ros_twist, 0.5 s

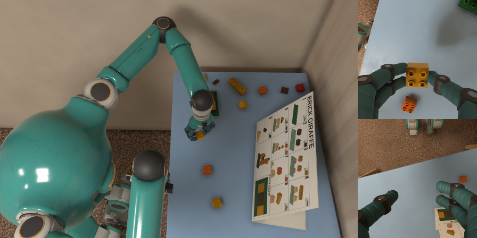R 365 -75 354, 0 0 -100, 0 100 0, 55, tips 0 -37 145, 12 35 146, -12 35 146. L 416 294 82, -1 0 -100, 83 55 -1, 25, tips 0 21 144, 12 -21 146, -12 -21 146. Base. Camera 499 -334 1253, -13 50 -86, 97 22 -2

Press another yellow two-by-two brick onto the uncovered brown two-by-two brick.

right_twist: {linear: {x: 0.000, y: 0.000, z: 0.000}, angular: {x: 0.00, y: 0.00, z: 0.00}}
right_gripper: {position: 0.056}
right_thumb: {thumb_x: 0.000, thumb_y: 0.000, thumb_z: 0.000}
right_index: {index_x: 0.000, index_y: 0.000, index_z: 0.000}
right_middle: {middle_x: 0.000, middle_y: 0.000, middle_z: 0.000}
left_twist: {linear: {x: 0.008, y: 0.231, z: 0.009}, angular: {x: 0.01, y: 0.01, z: -0.30}}
left_gripper: {position: 0.011}
left_thumb: {thumb_x: 0.000, thumb_y: 0.000, thumb_z: 0.000}
left_index: {index_x: 0.000, index_y: 0.000, index_z: 0.000}
left_middle: {middle_x: 0.000, middle_y: 0.000, middle_z: 0.000}
cmd_vel: {linear: {x: 0.000, y: 0.000}, angular: {z: 0.000}}
